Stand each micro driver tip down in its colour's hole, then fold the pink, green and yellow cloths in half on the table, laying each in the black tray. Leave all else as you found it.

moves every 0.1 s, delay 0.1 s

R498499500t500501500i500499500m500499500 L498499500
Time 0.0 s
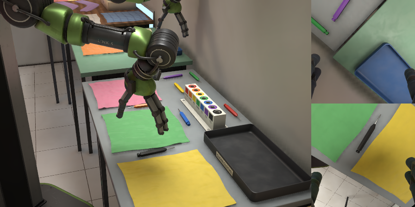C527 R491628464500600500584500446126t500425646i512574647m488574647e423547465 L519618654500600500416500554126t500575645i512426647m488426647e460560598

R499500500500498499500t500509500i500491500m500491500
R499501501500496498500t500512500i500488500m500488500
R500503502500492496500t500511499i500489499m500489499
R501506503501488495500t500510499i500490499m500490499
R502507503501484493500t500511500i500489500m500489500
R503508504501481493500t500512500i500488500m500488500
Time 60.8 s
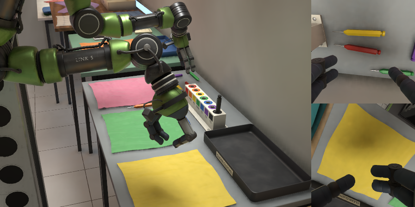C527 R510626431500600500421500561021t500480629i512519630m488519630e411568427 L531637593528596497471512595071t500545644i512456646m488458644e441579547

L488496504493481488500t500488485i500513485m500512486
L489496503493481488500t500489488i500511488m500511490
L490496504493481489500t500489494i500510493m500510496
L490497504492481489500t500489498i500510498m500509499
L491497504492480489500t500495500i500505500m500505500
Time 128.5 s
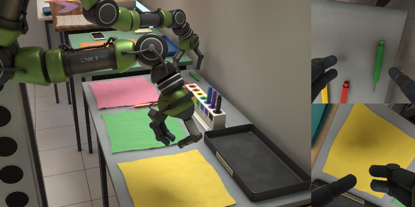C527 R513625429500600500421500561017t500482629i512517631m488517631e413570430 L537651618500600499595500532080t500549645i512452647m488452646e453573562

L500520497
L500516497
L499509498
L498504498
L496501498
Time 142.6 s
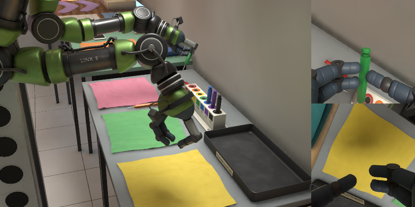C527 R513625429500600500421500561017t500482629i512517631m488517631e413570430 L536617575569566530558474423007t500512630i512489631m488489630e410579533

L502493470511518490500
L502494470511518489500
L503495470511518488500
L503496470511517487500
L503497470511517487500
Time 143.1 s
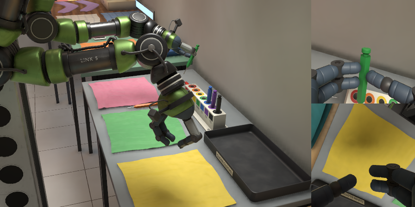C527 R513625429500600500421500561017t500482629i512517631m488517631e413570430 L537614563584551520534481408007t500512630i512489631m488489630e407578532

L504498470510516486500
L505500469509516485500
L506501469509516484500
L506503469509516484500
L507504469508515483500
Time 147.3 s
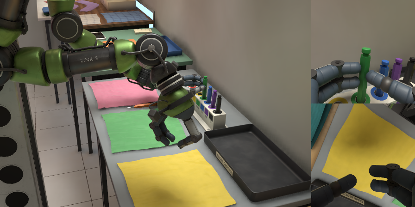C527 R513625429500600500421500561017t500482629i512517631m488517631e413570430 L545634534599500487487499401007t500512630i512489631m488489630e427580541

L499507500
L499507500
L499507499
L500506499
L500506499
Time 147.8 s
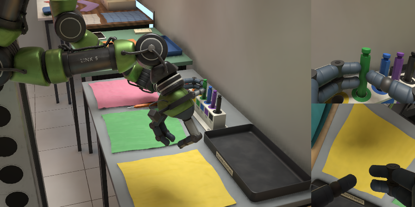C527 R513625429500600500421500561017t500482629i512517631m488517631e413570430 L545637534599500487487499401007t500512630i512489631m488489630e430580542

L500504500
L499503500
hold
L499501500
hold
hold
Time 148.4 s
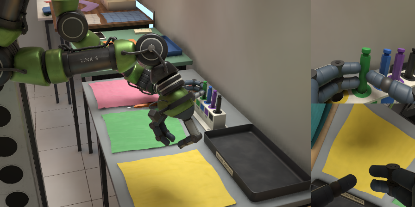C527 R513625429500600500421500561017t500482629i512517631m488517631e413570430 L545639534599500487487499401007t500512630i512489631m488489630e431580542

hold
Lt500498499i500502498m500502498
Lt500501500i500501500m500501500
Lt500502500i500498500m500498500
Lt500503500i500497500m500497500
Lt500504500i500495500m500495500
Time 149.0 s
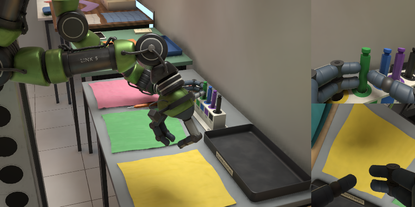C527 R513625429500600500421500561017t500482629i512517631m488517631e413570430 L545639534599500487487499401010t500514630i512487631m488487630e431580542

Lm500497500
Lm500498500
Lt500501499
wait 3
L492498501
L483497502
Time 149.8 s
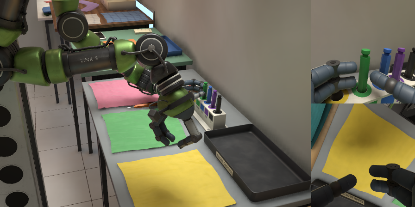C527 R513625429500600500421500561017t500482629i512517631m488517631e413570430 L545639534599500487487499401017t500518629i512483631m488484630e431580542

L471495504
L462491506500499500500
L457488508499498504500
L457486511498497509500
L463486512497495514500
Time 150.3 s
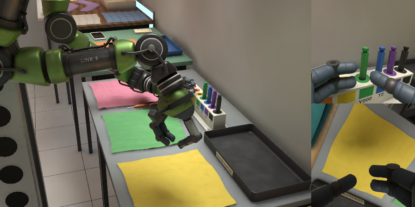C527 R513625429500600500421500561017t500482629i512517631m488517631e413570430 L533636536599503488488499401017t500518629i512483631m488484630e415580537

L470487513497494518500
L478488513496493520500
L483489514496492521500
L487490515495491521500
L490491515495490521500
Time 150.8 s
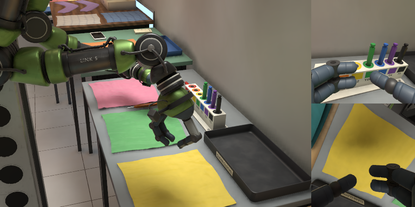C527 R513625429500600500421500561017t500482629i512517631m488517631e413570430 L522632542596527495497492400017t500518629i512483631m488484630e400576528

L492492516494489520500
L493494516494488520500
L495495517494487519500
L496496517493486518500
L498496518493485517500
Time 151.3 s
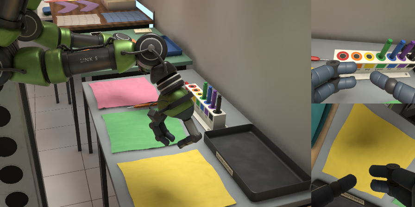C527 R513625429500600500421500561017t500482629i512517631m488517631e413570430 L519630548585553506516486402017t500518629i512483631m488484630e396574526

L498496518492484516500
L499497518492483516500
L500498518492483515500
L501500519491482514500
L501501519491481512500
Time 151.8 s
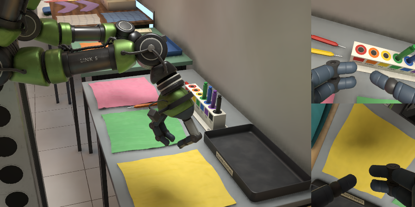C527 R513625429500600500421500561017t500482629i512517631m488517631e413570430 L518629556568571516540482410017t500518629i512483631m488484630e397575528

L501502519491481511500
L502502519491481510500
L502502519490480510500
L503503519490480509500
L503504519490479508500
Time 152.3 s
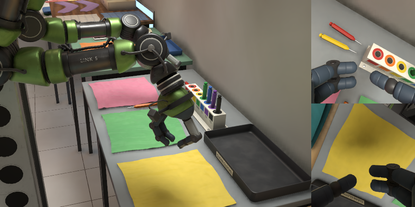C527 R513625429500600500421500561017t500482629i512517631m488517631e413570430 L518631564551583522565479427017t500518629i512483631m488484630e401577530

L503505519490479507500
L503506519490479506500
L503506519490479505500
L503507519490479505500
L503508519490479504500
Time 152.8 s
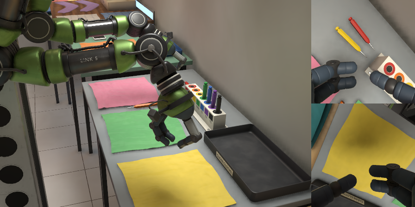C527 R513625429500600500421500561017t500482629i512517631m488517631e413570430 L519633571537590522584477452017t500518629i512483631m488484630e406578532

L504508519490479504500
L504509519490479503500
L504510520490478503500
L504512520490478502500
L504513520490478502500
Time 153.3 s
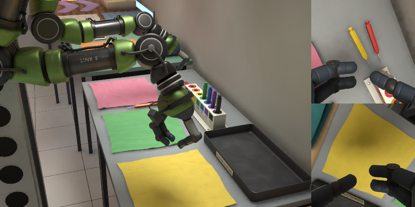C527 R513625429500600500421500561017t500482629i512517631m488517631e413570430 L521637579526595518596477482017t500518629i512483631m488484630e413579535

L504515519490479502500
L505517519490479501500
L505520518489479501500
L505522517490480502500
L504523514491482502500
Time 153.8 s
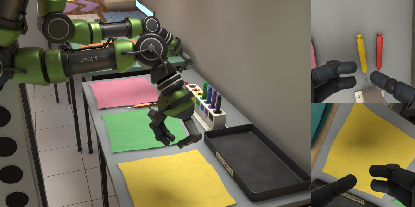C527 R513625429500600500421500561017t500482629i512517631m488517631e413570430 L523644586520597510597479514017t500518629i512483631m488484630e420580538

L504523511493487502500
L504521507495492501500
L502515504
L501508502
hold
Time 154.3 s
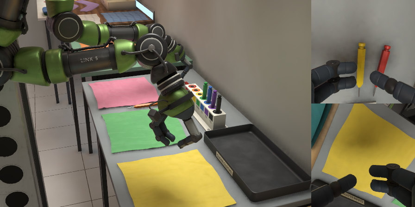C527 R513625429500600500421500561017t500482629i512517631m488517631e413570430 L524652590517598505594483529017t500518629i512483631m488484630e426580541

hold
hold
L499502499501499500500
L499505499
L499510498501499499500
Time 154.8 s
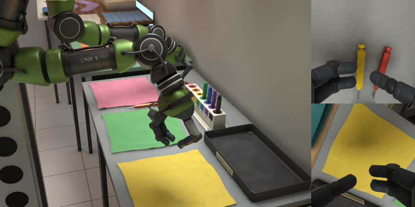C527 R513625429500600500421500561017t500482629i512517631m488517631e413570430 L524653590517598505594482530017t500518629i512483631m488484630e426580541

L499513499501499499500
L499515499
L499516499
L500514500
L500511500
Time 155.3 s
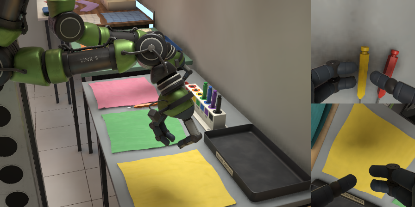C527 R513625429500600500421500561017t500482629i512517631m488517631e413570430 L524659590517598506593482531017t500518629i512483631m488484630e427580541

L500506500
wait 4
L499500500
hold
L499501500
hold
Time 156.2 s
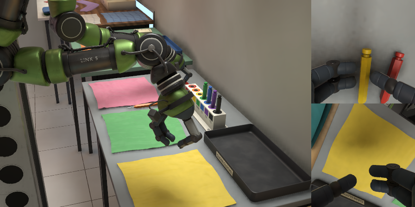C527 R513625429500600500421500561017t500482629i512517631m488517631e413570430 L524661590517598506593481531017t500518629i512484630m488484630e427580542

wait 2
Lt500495500i500505500m500504500
hold
Lt500495500m500504500
Lt500501500m500504500
Lt500499500i500501500m500500501
Lt500497498i500502499m500501499
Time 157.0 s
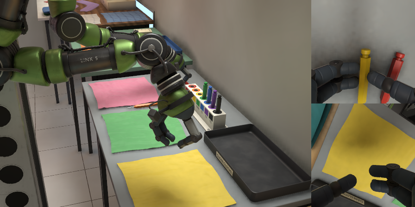C527 R513625429500600500421500561017t500482629i512517631m488517631e413570430 L524661590517598506593481531010t500515630i512487631m488488631e427580542

Lt500494497i500503498m500502498
Lt500494497i500504498m500503498
L500500500
hold
L500501499
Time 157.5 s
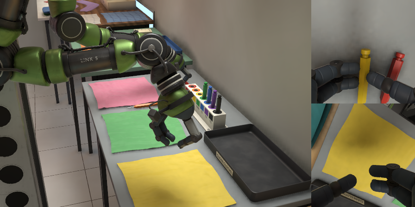C527 R513625429500600500421500561017t500482629i512517631m488517631e413570430 L524661590518598506593481531008t500513629i512487630m488488630e427580542

hold
hold
L499500500
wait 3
L500499500
hold
L500498499
hold
L500497499t500497499
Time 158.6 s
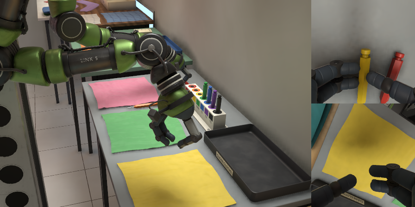C527 R513625429500600500421500561017t500482629i512517631m488517631e413570430 L524661590517598506593481531007t500512629i512488630m488488630e427580542

L500497500t500499500i500503499m500502499
L499497500
L499497500t500498499m500503499
Lt500497499
Lt500496498i500503499
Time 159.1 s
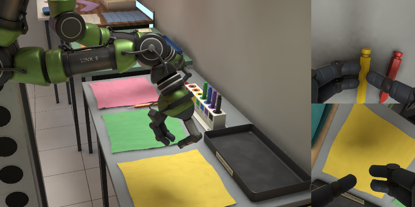C527 R513625429500600500421500561017t500482629i512517631m488517631e413570430 L524660590517598506593481531007t500513629i512488630m488488630e427580542

hold
Lt500495498i500504498m500504498
hold
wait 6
L499492500
L499483499
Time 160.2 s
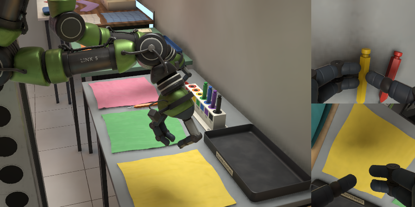C527 R513625429500600500421500561017t500482629i512517631m488517631e413570430 L524660590517598506593481531007t500512629i512488630m488488630e427580542

L499471498501501499500
L498462496503504498500
L498457494506509497500
L499456492510514496500
L500459490512517496500
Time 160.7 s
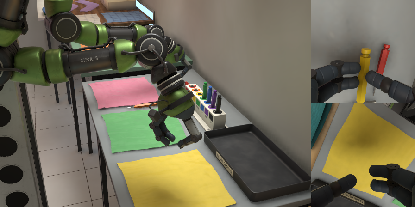C527 R513625429500600500421500561017t500482629i512517631m488517631e413570430 L524648589520598509594478525007t500512629i512488630m488488630e421580539

L501463489512519496500
L502468488512520497500
L503471487512520497500
L503474487512520497500
L503476487512520497500
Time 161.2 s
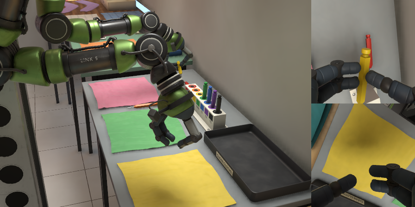C527 R513625429500600500421500561017t500482629i512517631m488517631e413570430 L525634585528594519596472495007t500512629i512488630m488488630e415580536

L502479486512520497500
L502480486512520496500
L503482486512520496500
L503483486512520496500
L504485485512520495500
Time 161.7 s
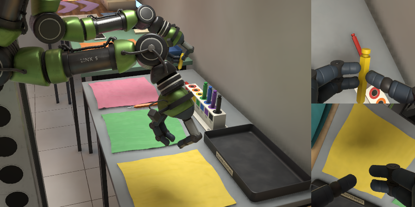C527 R513625429500600500421500561017t500482629i512517631m488517631e413570430 L527626580539589526589471465007t500512629i512488630m488488630e411579534

L504485485512520495500
L504486485512520494500
L503488485512519494500
L504489485512519493500
L504489484512519492500
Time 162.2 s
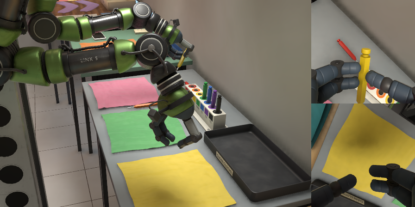C527 R513625429500600500421500561017t500482629i512517631m488517631e413570430 L529620574552581528574474438006t500512629i512488630m488488630e408578533

L505490484512519491500
L504491484512519491500
L504492484512518490500
L505493484511518490500
L505494484511518488500
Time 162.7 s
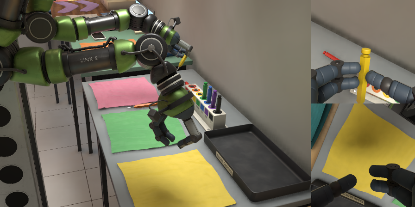C527 R513625429500600500421500561017t500482629i512517631m488517631e413570430 L531616567568569525552478417006t500512629i512488630m488488630e406578531

L506495483510518488500
L505496483510517487500
L506496482510516486500
L506498482510516485500
L507499482509515484500t500496498i500505497m500505497
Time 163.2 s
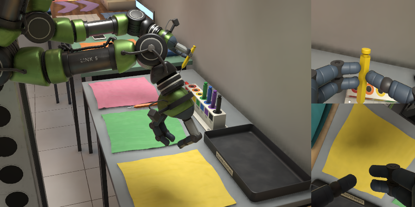C527 R513625429500600500421500561017t500482629i512517631m488517631e413570430 L534614560584553516528485405006t500512629i512488630m488488630e405578531

L507500482508515483500
L507501481508515483500
L508503481507514482500
L508504481507513481500
L509506481506512480500
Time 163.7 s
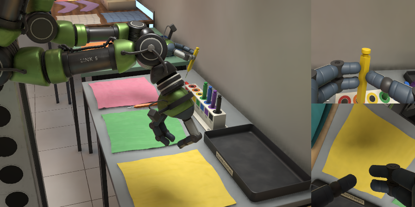C527 R513625429500600500421500561017t500482629i512517631m488517631e413570430 L537614552595531502505492400006t500512629i512488630m488488630e408578533

L509508481505512480500
L509510481504510481500
L509511483503509483500
L508512486502506487500
L507512489501504491500
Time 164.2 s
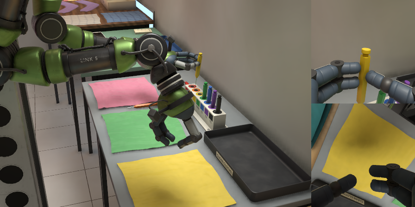C527 R513625429500600500421500561017t500482629i512517631m488517631e413570430 L541617545599506489489499401006t500512629i512488630m488488630e416580537

L505509492
L502505496
hold
hold
hold
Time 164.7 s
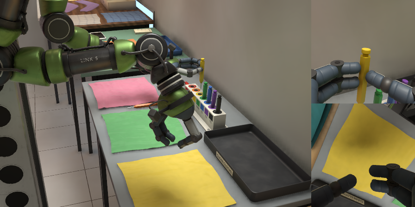C527 R513625429500600500421500561017t500482629i512517631m488517631e413570430 L543620542599500487487500401006t500512629i512488630m488488630e419580538

hold
L499501500
L499503500
L499505500499500500500
L499506500
L499507500
L498507500
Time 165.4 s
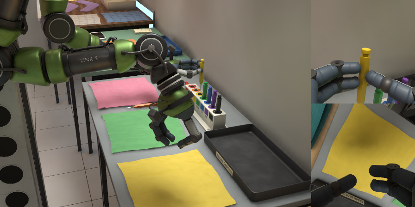C527 R513625429500600500421500561017t500482629i512517631m488517631e413570430 L543622543599500487487499401006t500512629i512488630m488488630e420580539

L499507500
L499507500
L499507500
L499506500
L499506500
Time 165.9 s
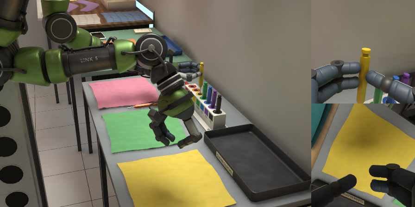C527 R513625429500600500421500561017t500482629i512517631m488517631e413570430 L542625543599500487487499401006t500512629i512488630m488488630e421580539

L500506500
L500506500
L500507500
L499507500
L499507500
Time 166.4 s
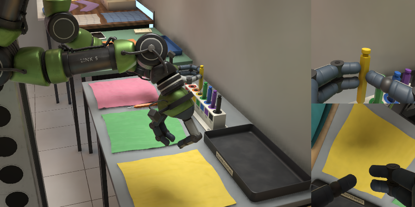C527 R513625429500600500421500561017t500482629i512517631m488517631e413570430 L542627543599500487487499401006t500512629i512488630m488488630e423580540

L499507500
L499507500
L499507500
L500507500
L500506500
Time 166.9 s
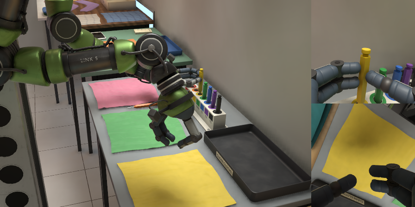C527 R513625429500600500421500561017t500482629i512517631m488517631e413570430 L542630543599500487487499401006t500512629i512488630m488488630e425580541

L500507500
L499506500
L499507500
L499506500
L499507500
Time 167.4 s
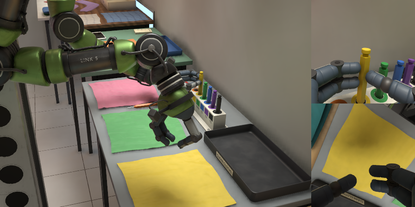C527 R513625429500600500421500561017t500482629i512517631m488517631e413570430 L542633543599500487487499401006t500512629i512488630m488488630e427580542

L499507500
L500507500
L500507500
L500506500
L499506500
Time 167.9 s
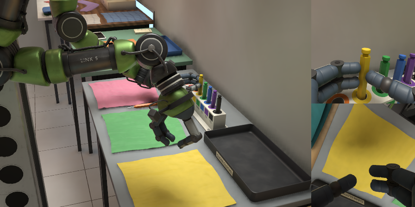C527 R513625429500600500421500561017t500482629i512517631m488517631e413570430 L542636543599500487487499401006t500512629i512488630m488488630e430580543

L499505500
L499505500
L499504499
hold
hold
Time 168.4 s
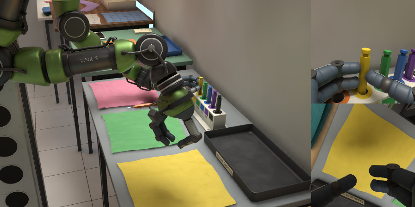C527 R513625429500600500421500561017t500482629i512517631m488517631e413570430 L542638543599500487487499401006t500512629i512488630m488488630e431580543

hold
hold
Lt500498500i500503499m500503499
Lt500501500i500501500m500501500
Lt500501500i500498500m500498500
Lt500503500i500497500m500497500
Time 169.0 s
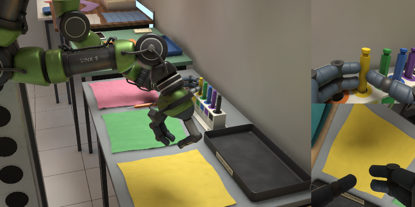C527 R513625429500600500421500561017t500482629i512517631m488517631e413570430 L542639543599500487487499401008t500513630i512488631m488488630e431580543

Lt500503500i500496500m500496500
Lt500504500
Li500498500
Lm500499500
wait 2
L492499501
